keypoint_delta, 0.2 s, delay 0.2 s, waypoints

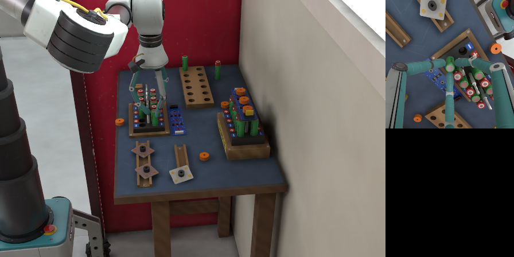R -111 737 1224, 0 100 0, -49 0 87, 21, tips 0 -16 199, 15 9 199, -15 9 200. Camera 804, 0 55 84, 100 1 0

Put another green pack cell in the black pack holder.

R501463501502499497498499505t500500500i499500500m500500500
